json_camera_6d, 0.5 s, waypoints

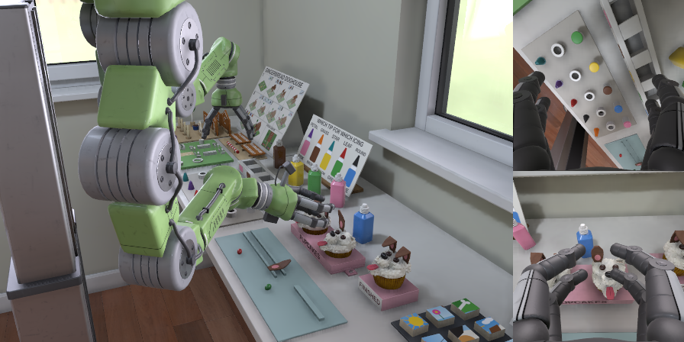R 150 89 1141, 87 21 44, 36 34 -87, 29, tips 19 -23 147, 18 22 146, -18 23 147, -18 -23 146. L -89 -117 1563, 2 93 37, 99 4 -15, 126, tips 18 74 147, 18 -74 147, -18 -74 147, -18 74 147. Base. Camera 639, -2 -93 -37
{"right": {"position": [0.150, 0.089, 1.141], "rotation": [0.335, -0.916, -0.222, 0.360, 0.342, -0.868], "gripper": 0.029, "thumb": [0.019, -0.023, 0.147], "index": [0.018, 0.022, 0.146], "middle": [-0.018, 0.023, 0.147], "ring": [-0.018, -0.023, 0.146]}, "left": {"position": [-0.089, -0.117, 1.563], "rotation": [0.157, -0.371, 0.915, 0.987, 0.037, -0.155], "gripper": 0.126, "thumb": [0.018, 0.074, 0.147], "index": [0.018, -0.074, 0.147], "middle": [-0.018, -0.074, 0.147], "ring": [-0.018, 0.074, 0.147]}, "base": [0.000, 0.000, 0.000]}

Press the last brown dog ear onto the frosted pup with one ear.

{"right": {"position": [0.105, 0.108, 1.124], "rotation": [0.760, -0.647, 0.056, 0.354, 0.341, -0.871], "gripper": 0.030, "thumb": [0.019, -0.023, 0.146], "index": [0.018, 0.023, 0.146], "middle": [-0.018, 0.024, 0.147], "ring": [-0.018, -0.023, 0.146]}, "left": {"position": [-0.089, -0.117, 1.563], "rotation": [0.157, -0.371, 0.915, 0.987, 0.037, -0.155], "gripper": 0.126, "thumb": [0.018, 0.074, 0.147], "index": [0.018, -0.074, 0.147], "middle": [-0.018, -0.074, 0.147], "ring": [-0.018, 0.074, 0.147]}, "base": [0.000, 0.000, 0.000]}
